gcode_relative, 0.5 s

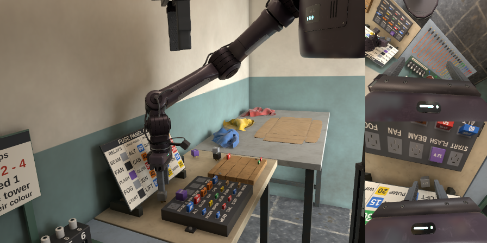R 527 -239 70, -1 0 -100, 36 93 0, 42. L 500 115 515, 0 0 -100, 0 100 0, 110. Base. Camera 578 645 498, -14 -96 -24, -99 16 -5

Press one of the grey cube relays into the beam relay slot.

T1 G91 G1 X6.8 Y-7.1 Z-11.3 A-0.1 B-0.2 C1.9 S41.6
T2 G91 G1 X-0.5 Y0.3 Z0.2
